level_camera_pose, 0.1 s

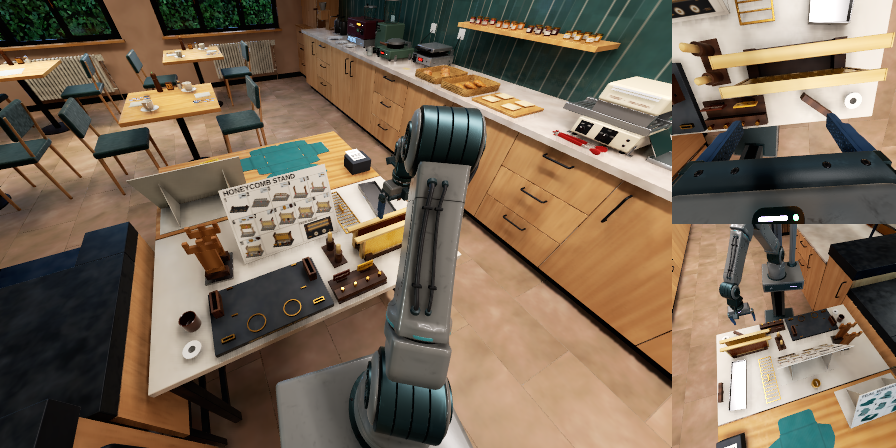R 205 575 638, 0 100 0, 92 0 40, 110. Base. Head -15 45. Camera 1624, 0 71 70, 100 0 0
R551644409500600500592500540110 B500500500 E500500

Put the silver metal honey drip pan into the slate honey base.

R551653417500600500591500542110
